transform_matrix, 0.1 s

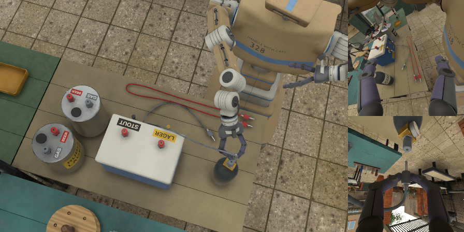R 652 -30 362, 55 40 -73, -59 81 1, 13, tips 0 -15 145, 0 15 146. L 276 80 402, 14 -89 -44, -91 6 -41, 126, tips 0 75 146, 0 -74 147. Base. Camera 1056 -149 1703, -33 -10 -94, -33 94 2
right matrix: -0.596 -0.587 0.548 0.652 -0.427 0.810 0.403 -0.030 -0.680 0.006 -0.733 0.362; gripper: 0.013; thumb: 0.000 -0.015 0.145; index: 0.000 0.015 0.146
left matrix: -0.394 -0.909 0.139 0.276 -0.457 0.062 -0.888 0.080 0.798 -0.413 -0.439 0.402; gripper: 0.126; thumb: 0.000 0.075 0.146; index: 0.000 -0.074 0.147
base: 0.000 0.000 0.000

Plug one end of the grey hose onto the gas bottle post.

right matrix: -0.595 -0.583 0.553 0.654 -0.423 0.812 0.401 -0.029 -0.683 0.005 -0.730 0.358; gripper: 0.000; thumb: 0.000 0.019 0.122; index: 0.000 -0.033 0.107
left matrix: -0.393 -0.909 0.138 0.276 -0.456 0.062 -0.888 0.080 0.799 -0.412 -0.439 0.402
